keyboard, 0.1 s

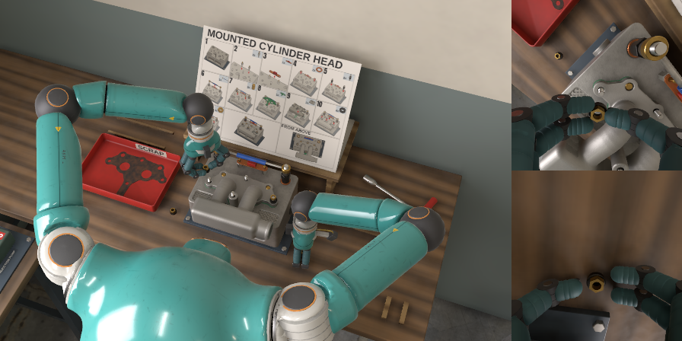R 95 1530 812, 0 100 0, -14 0 -99, 27, tips 0 -23 129, 12 21 131, -12 21 130. L -152 1334 947, 0 100 -1, 92 1 38, 10, tips 0 16 129, 12 -10 131, -12 -10 131. Base. Camera 1531, -2 82 58, 100 2 0

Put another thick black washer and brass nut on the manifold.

L> f11 w1 x10
